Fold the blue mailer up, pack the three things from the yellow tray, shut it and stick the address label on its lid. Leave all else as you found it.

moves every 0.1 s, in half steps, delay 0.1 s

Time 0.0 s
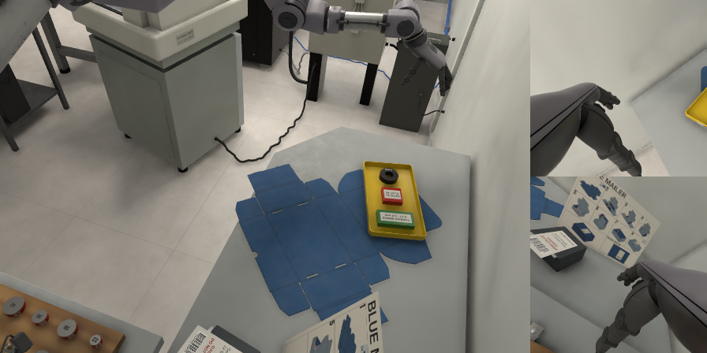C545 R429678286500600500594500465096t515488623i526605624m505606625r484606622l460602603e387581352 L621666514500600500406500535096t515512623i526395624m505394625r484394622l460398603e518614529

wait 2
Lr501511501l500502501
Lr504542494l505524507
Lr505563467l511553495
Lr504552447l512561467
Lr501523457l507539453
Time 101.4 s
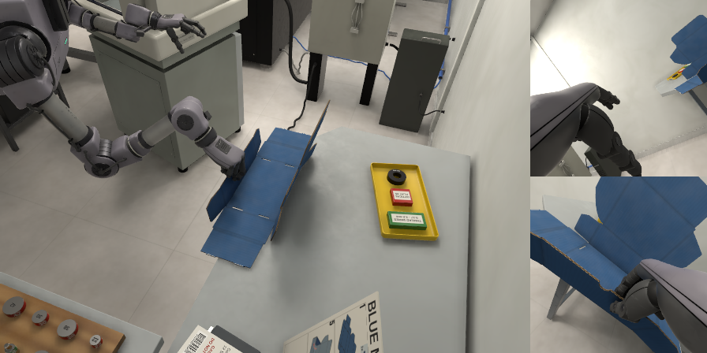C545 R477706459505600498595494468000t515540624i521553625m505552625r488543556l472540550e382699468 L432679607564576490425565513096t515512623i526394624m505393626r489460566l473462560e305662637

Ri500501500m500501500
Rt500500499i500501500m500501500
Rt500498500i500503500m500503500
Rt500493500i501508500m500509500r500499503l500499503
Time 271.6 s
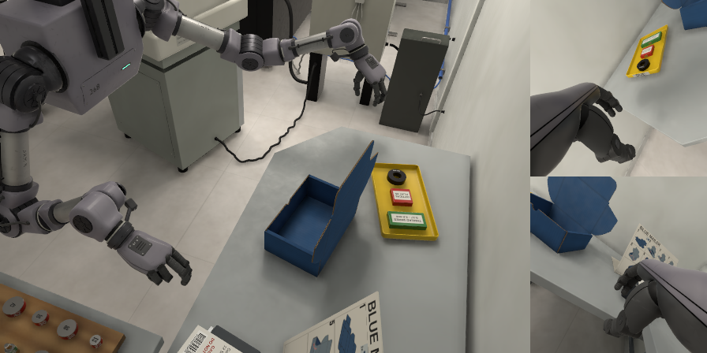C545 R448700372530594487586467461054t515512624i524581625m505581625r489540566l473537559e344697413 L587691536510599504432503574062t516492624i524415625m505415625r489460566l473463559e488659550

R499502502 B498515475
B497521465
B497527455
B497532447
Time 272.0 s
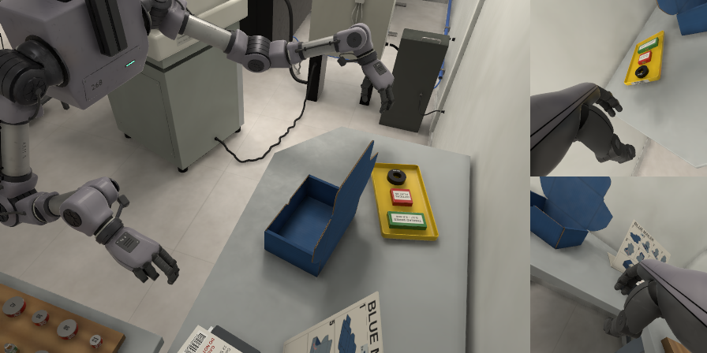C545 R439700374529594484582467453054t515512624i524581625m505581625r489540566l473537559e340697422 L592691526510599504439503579062t516492624i524415625m505415625r489460566l473463559e494659548

B496537438
B495541431
B496543428
B496544426
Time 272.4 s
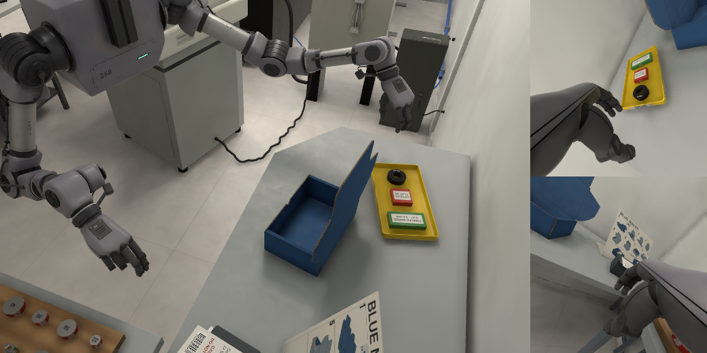C545 R421700381526594479571467438054t515512624i524581625m505581625r489540566l473537559e333697445 L600691499510599502456503590062t516492624i524415625m505415625r489460566l473463559e508659541

B496545424
B496546422
B496545425
R501500498 B496542430
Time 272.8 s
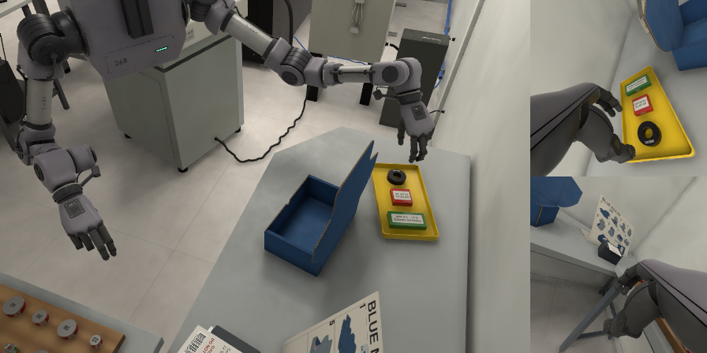C545 R402700393520594474555467423054t515512624i524581625m505581625r489540566l473537559e331697476 L604691466511599499478503598062t516492624i524415625m505415625r489460566l473463559e524659529

B496539435
B496536440
B496532446
B497526456
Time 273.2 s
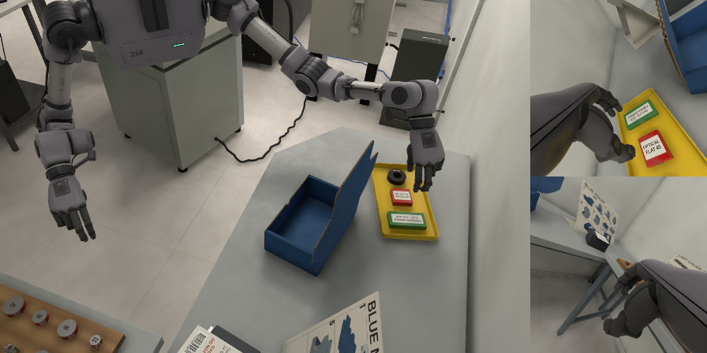C545 R388700406514594470539467414054t515512624i524581625m505581625r489540566l473537559e336697503 L601691439510599497498503600062t516492624i524415625m505415625r489460566l473463559e536659515

B498520466
B498513477
B499507488
hold
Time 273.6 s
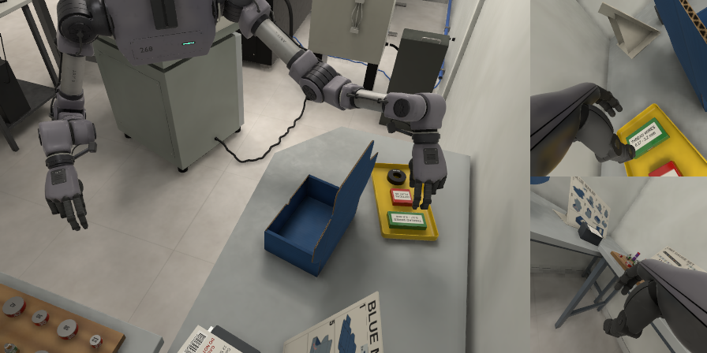C545 R383700413511594469530467411054t515512624i524581625m505581625r489540566l473537559e341697517 L598691426510599496507503600062t516492624i524415625m505415625r489460566l473463559e540659507

hold
hold
hold
hold
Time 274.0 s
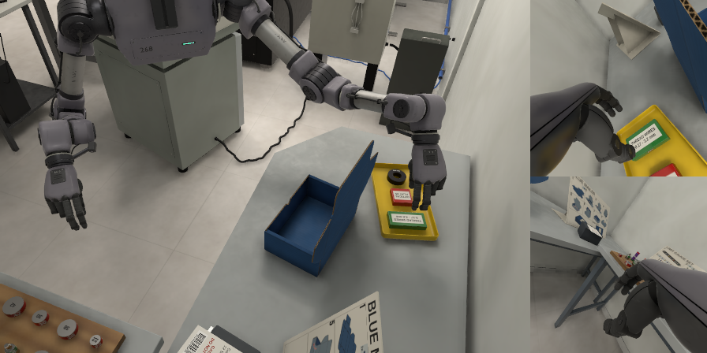C545 R383700413511594469530467411054t515512624i524581625m505581625r489540566l473537559e341697517 L598691426510599496507503600062t516492624i524415625m505415625r489460566l473463559e540659506

L502524501501502503500
L502548501
L501558498
L497552496499498497500
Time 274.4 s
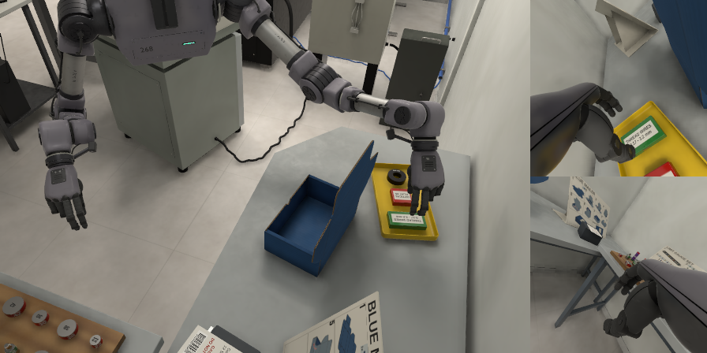C545 R383700413511594469530467411054t515512624i524581625m505581625r489540566l473537559e341697518 L598698426509600496508503600062t516492624i524415625m505415625r489460566l473463559e540659506

L497532496
hold
hold
hold
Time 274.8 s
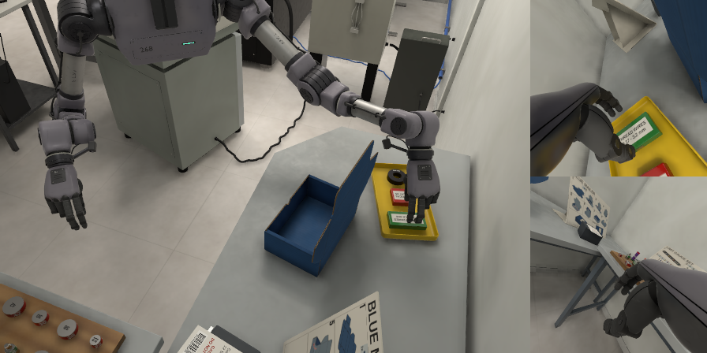C545 R383700414511594469530467411054t515512624i524581625m505581625r489540566l473537559e341697518 L598703425510599496507503600062t516492624i524415625m505415625r489460566l473463559e539661506

hold
hold
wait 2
L503530504
L507558508500498500500
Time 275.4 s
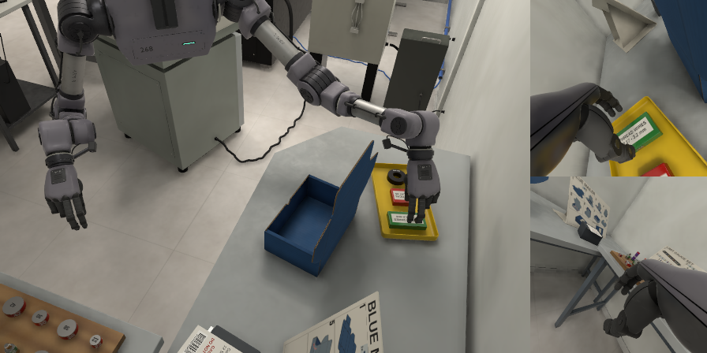C545 R383700414511594469530467411054t515512624i524581625m505581625r489540566l473537559e341697518 L598703425510599496507503600062t516492624i524415625m505415625r489460566l473463559e539661506

L503560506
L501544503
L500522500
hold
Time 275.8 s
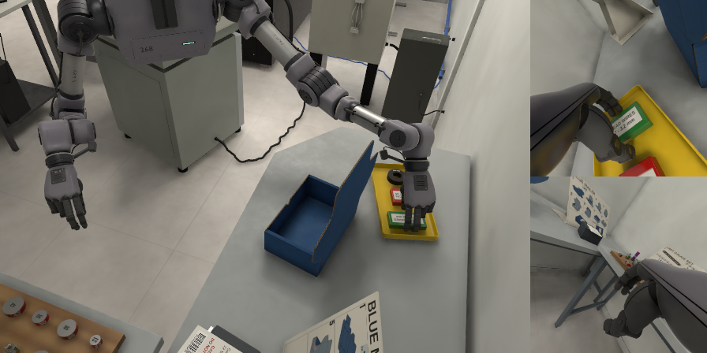C545 R383700414511594469530467411054t515512624i524581625m505581625r489540566l473537559e341697518 L598715426510599496506503600062t516492624i524415625m505415625r489460566l473463559e538661505

hold
Lt499498500i500502500m500502500
Lt499495500i499505500m500505500
Lt500492500i499509500m500508500
Lt500495500i500505500m500505500
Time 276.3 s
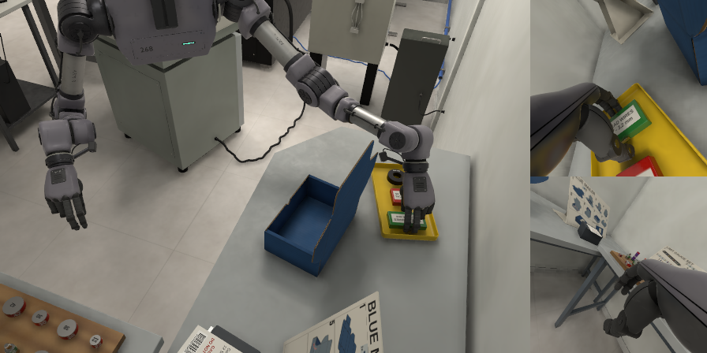C545 R383700414511594469530467411054t515512624i524581625m505581625r489540566l473537559e341697518 L599715426510599496506503600057t515490624i524418625m505418625r489460566l473463559e538661505

Lt500496500i500505500m500505500
L500502500t500496500i500504500m500504500
hold
Lt500499500i500501500m500501500
Lt500493499i500502499m500502499r500500499l500500499
Lt501488498i500505499m500505498r500500497l500500497
Lt501485498i500507499m500506498
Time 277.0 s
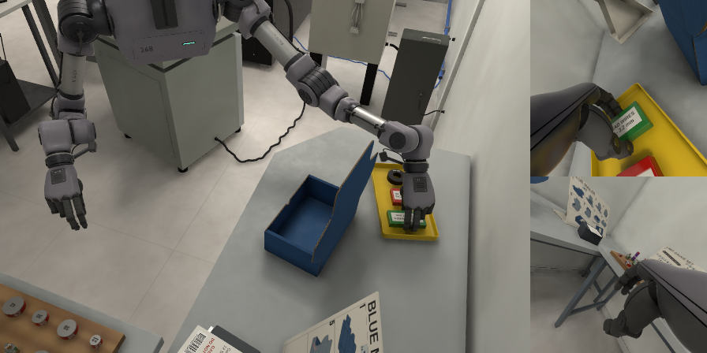C545 R383700414511594469530467411054t515512624i524581625m505581625r489540566l473537559e341697518 L599716426510599496506503600047t515486624i523424625m505424625r489460565l473463559e538661505

Lr500500497
Lt501485498i499507499m500507499r500500497l500500498
Lt501484498l500500498
L501496498r500500497l500500498
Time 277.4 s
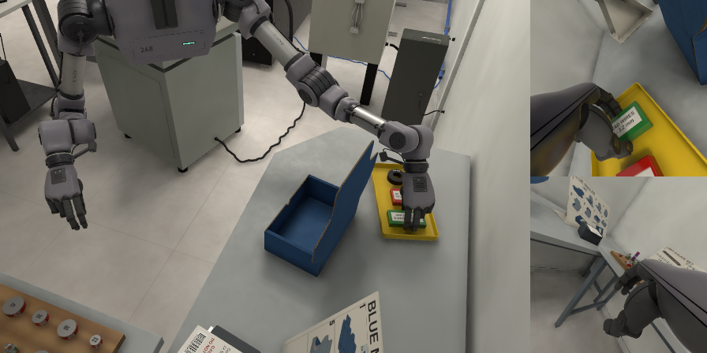C545 R383700414511594469530467411054t515512624i524581625m505581625r489540566l473537559e341697518 L599716427510599496506503600046t515485624i523425625m505425625r489460561l473463556e538661505

L501478498r500499497l500499498
L500458500
L502448501t501485498r500499497l500499498
L502454501
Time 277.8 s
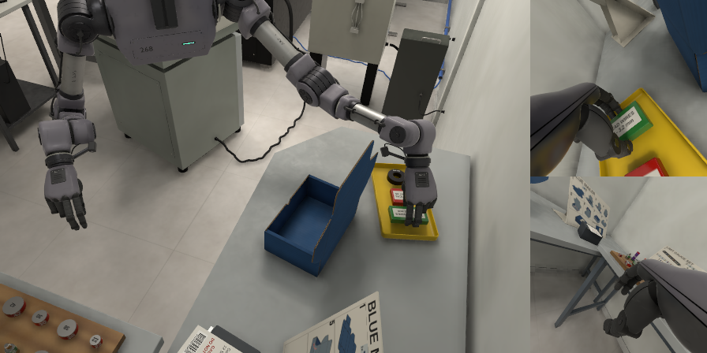C545 R383700414511594469530467411054t515512624i524581625m505581625r489540566l473537559e341697518 L599710426510599496506503600045t515485624i523424625m505424625r488459558l473462553e538662506

L501470498
Lr500499499l500499499
hold
hold
L507494541506496494500
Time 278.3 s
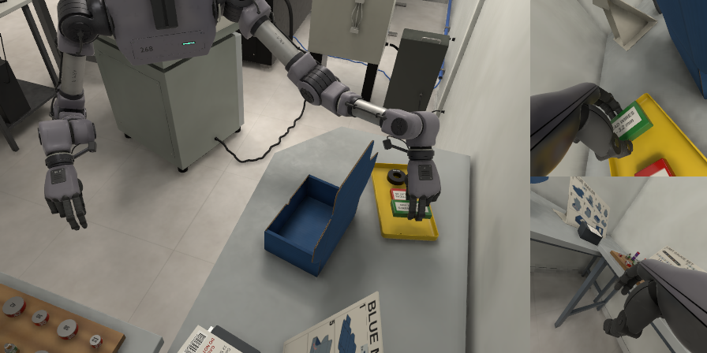C545 R383700414511594469530467411054t515512624i524581625m505581625r489540566l473537559e341697518 L599704426510599496506503600045t515485624i523425625m505424625r488458556l472461552e539661507

L514488583513494489500
L507484600517494486500
L492474594517494486500
L472464585516496488500
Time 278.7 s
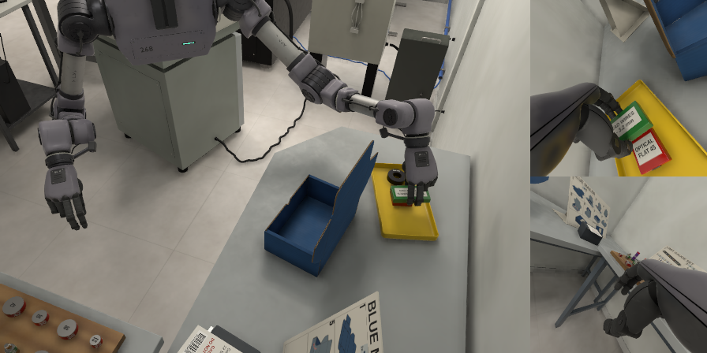C545 R383700414511594469530467411054t515512624i524581625m505581625r489540566l473537559e341697518 L601702441517598504503495600045t515485624i523424625m505424625r488458556l472461552e542669520

L455460578516498488500
L441458570516500491500
L432458558515500494500
L424456547511500497500
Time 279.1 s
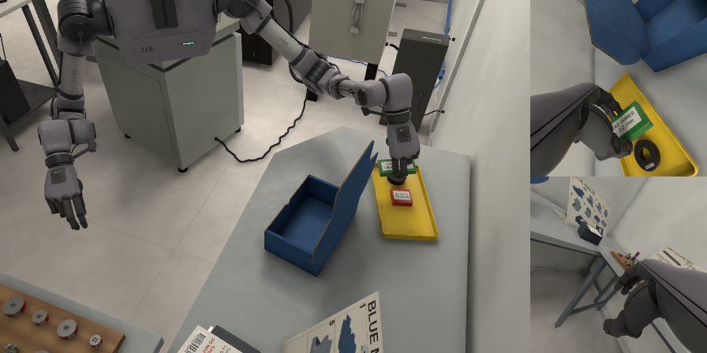C545 R383700414511594469530467411054t515512624i524581625m505581625r489540566l473537559e341697517 L592693459527595516500484599045t515485624i523424625m505424625r488458556l472461552e545673540

L416458536507500499500
L412464520503498504500
L408470502498498508500
L410482476491496513500
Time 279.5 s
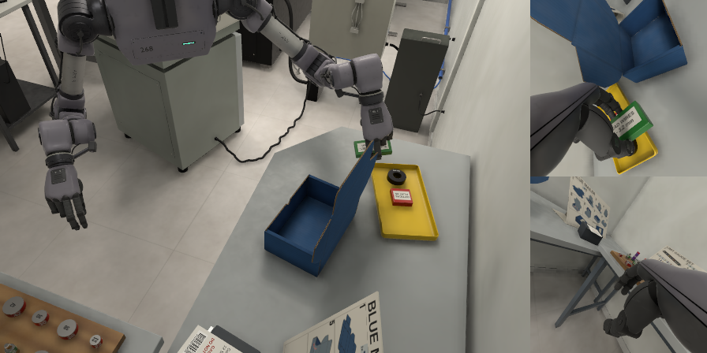C545 R383700414511594469530467411054t515512624i524581625m505581625r489540566l473537559e341697518 L574685467529594520499479598045t515485624i523424625m505424625r488458556l472461552e546673549

L416498454483494514500
L422512443481494515500
L424522443481494515500
L423530444482492513500
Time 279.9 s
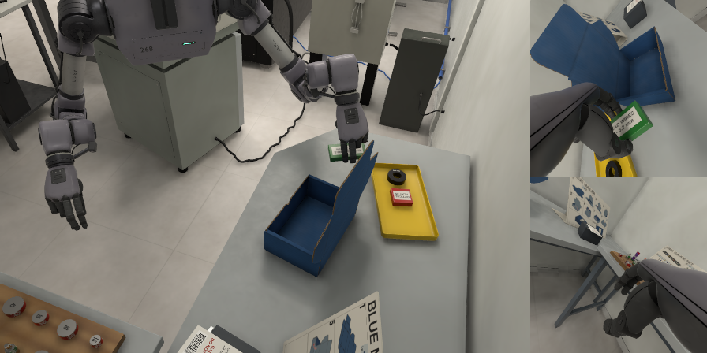C545 R383700413511594469530467411054t515512624i524581625m505581625r489540566l473537559e341697518 L555684458519598510497490599045t515485624i523424625m505424625r488458556l472461552e533684539

L425532445483490511500
L440524435486486508500
L459514421490484506500
L473506408495484504500
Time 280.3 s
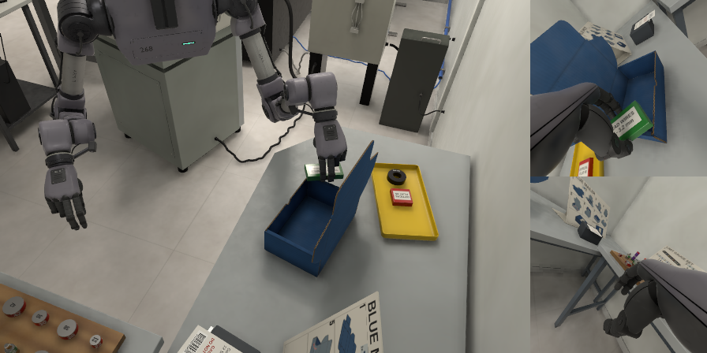C545 R383700414511594469530467411054t515512624i524581625m505581625r489540566l473537559e342697518 L539690445510599499489502599045t515485624i523424625m505424625r488458556l472461552e509694525

L478504403499486502500
L476506402501490498500
L474506401502494496500
L477506405502496496500
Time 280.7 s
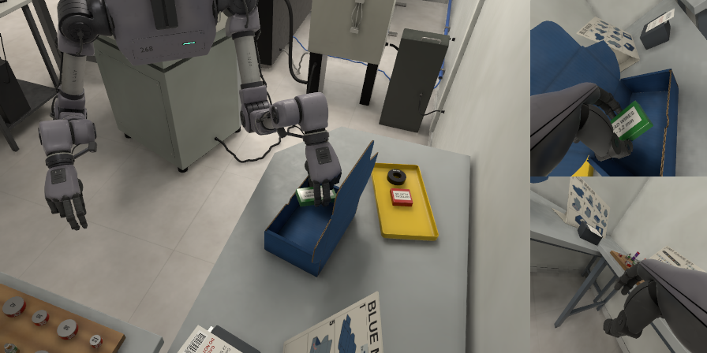C545 R383700413511594469530467411054t515512624i524581625m505581625r489540566l473537559e342697518 L533692424508600498479503598045t515485624i523424625m505424625r488458556l472461552e493689506

L481514414500496496500
L491542450498496495500
L497570485
L503588504
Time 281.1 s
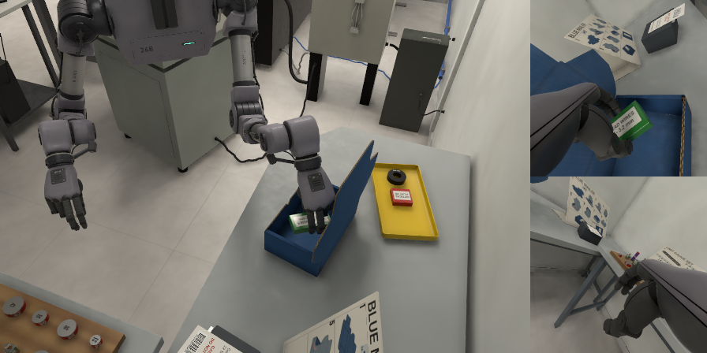C545 R383700413511594469530467411054t515512624i524581625m505581625r489540566l473537559e341697518 L528696407510599500476503597045t515485624i523424625m505424625r488458556l472461552e486682496

L504586505
L504562500
L503540499
L500520500
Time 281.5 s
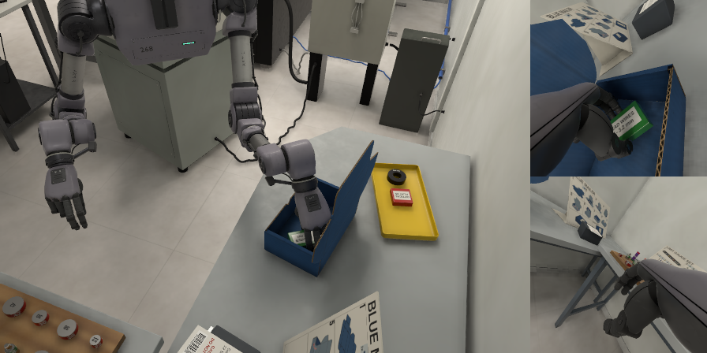C545 R383700414511594469530467411054t515512624i524581625m505581625r489540566l473537559e341697518 L529713407511599500475503597045t515485624i523424625m505424625r488458556l472461552e485687501

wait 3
Lt501492499i500504500m500504499
Lt501500500i500501500m500501500
Lt500501500i500499500m500499500
hold
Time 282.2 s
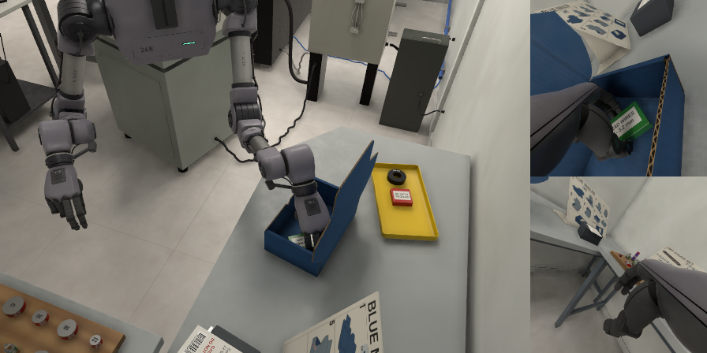C545 R383700413511594469530467411054t515512624i524581625m505581625r489540566l473537559e341697518 L529716407511599499475503597047t515486624i523424625m505424625r488458556l472461552e485687501

Lt500501500i500499500m500499500
Li500499500m500499500
Lt500505500i500495500m500494500
Lt500506500i501494500m500493500r500502505l500501504
Lt500507500r500503506
Lm500498500r500502508l500501505
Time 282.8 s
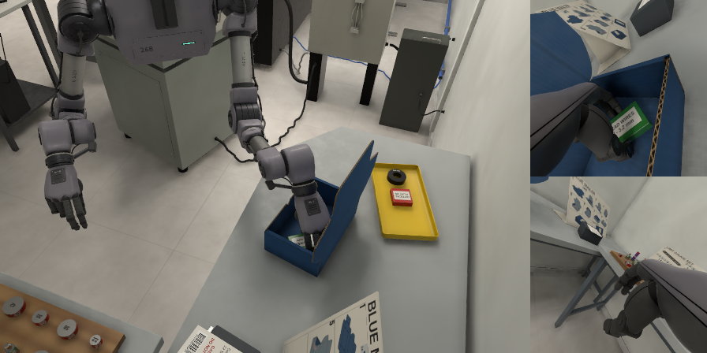C545 R383700413511594469530467411054t515512624i524581625m505581625r489540566l473537559e341697518 L529716407511599499475503597058t515490624i524418625m505417625r488459558l473461554e485687501

Li500499500l500501504
Lr500500504l500501504
Lt501501500
Lt501500500
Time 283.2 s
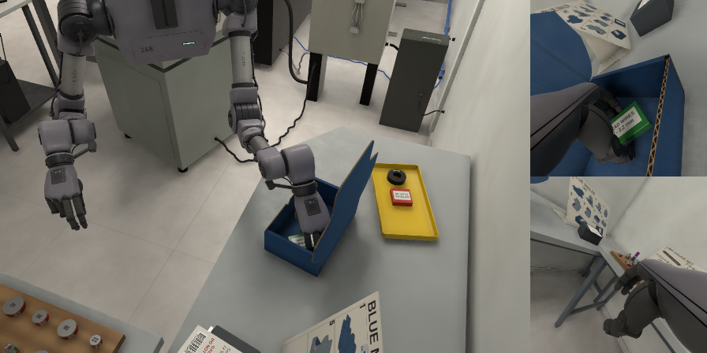C545 R383700413511594469530467411054t515512624i524581625m505581625r489540566l473537559e341697518 L529716407511599499475503597062t515493624i524417625m505416625r489460565l473463559e485687501

L500484500
L500454500t501499500
L501432498t500497500
L501430498
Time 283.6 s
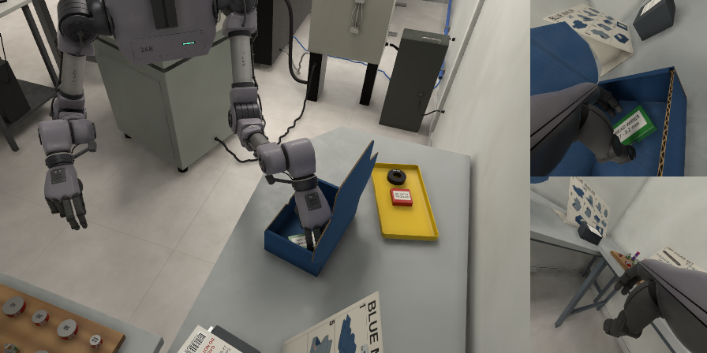C545 R383700414511594469530467411054t515512624i524581625m505581625r489540566l473537559e341697518 L529709407511599499475504597062t515493624i524417625m505416625r489460566l473463560e485686500

L500426500
L499428502
L500446500
L500474500
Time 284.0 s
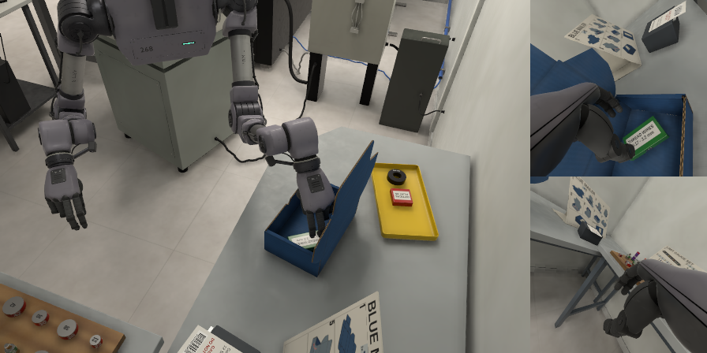C545 R383700414511594469530467411054t515512624i524581625m505581625r489540566l473537559e341697518 L529694407511599499475504597059t515491624i524417625m505416625r489460566l473463560e486682496

hold
hold
hold
L510498544496506498500t500503500i500496500m500497500
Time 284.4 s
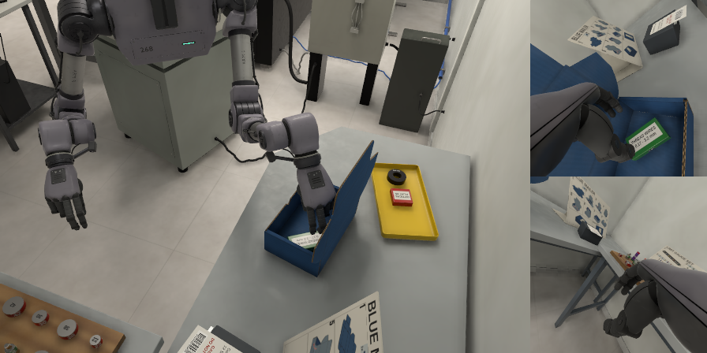C545 R383700414511594469530467411054t515512624i524581625m505581625r489540566l473537559e341697518 L529692407511599499475503597059t515491624i524417625m505416625r489460566l473463560e486681494

L518496587493510496500t500504500i500495500m500495500
L523498608493510496500
L524500606497510496500
L525498600503510495500
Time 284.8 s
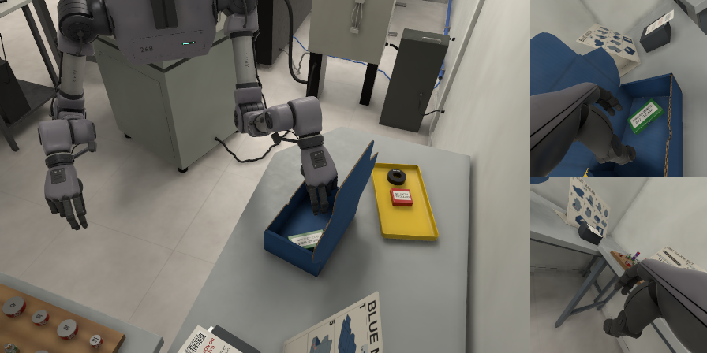C545 R383700414511594469530467411054t515512624i524581625m505581625r489540566l473537559e341697517 L532691425513599494482509598067t515494624i524412625m505412625r489460566l473463560e489690506

L528496599506512494500
L536496597511514492500
L547496589516514491500
L559494580520514488500
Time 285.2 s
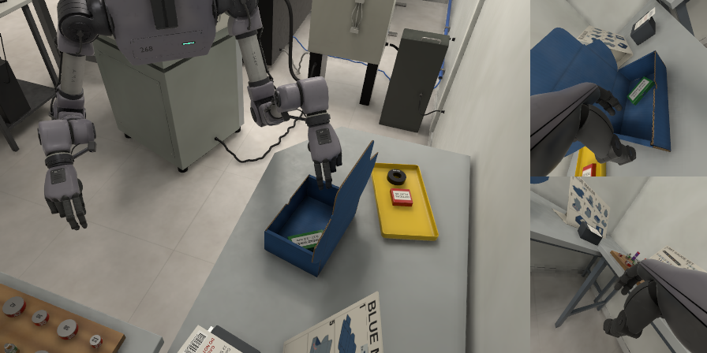C545 R383700414511594469530467411054t515512624i524581625m505581625r489540566l473537559e341697517 L540691447519598498492504600068t515494624i524412625m505411625r489460566l473463560e502696524

L570494572523516487500
L574494568526518487500
L576494565526518487500
L583496552524518490500
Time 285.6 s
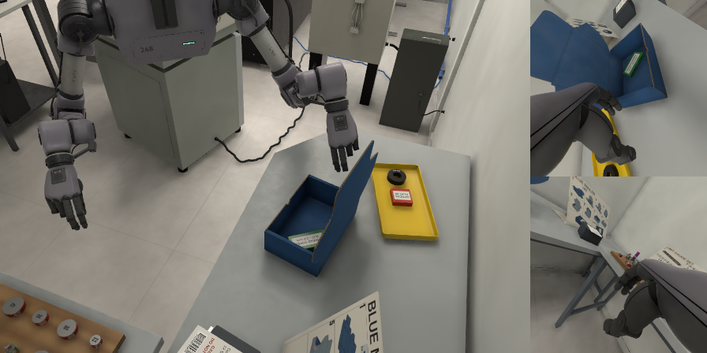C545 R383700414512594469530467411054t515512624i524581625m505581625r489540566l473537559e341697517 L555689463530595512504487599068t515494624i524412625m505411625r489460566l473463560e527689542

L593502539521516495500
L597510519512512500500
L598518499501506503500
L597528480491502504500
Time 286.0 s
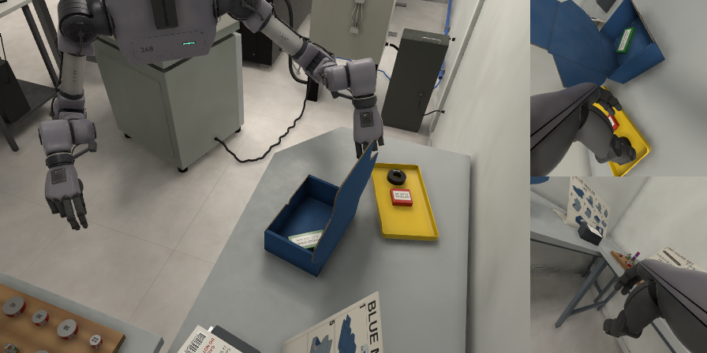C545 R383700414511594469530467411054t515512624i524581625m505581625r489540566l473537559e341697518 L576691470534592520514474596068t515494624i524412625m505411625r489460566l473463560e546673554

L591534468483498507500
L582540454477494505500
L568542442472492505500
L545536426471492507500
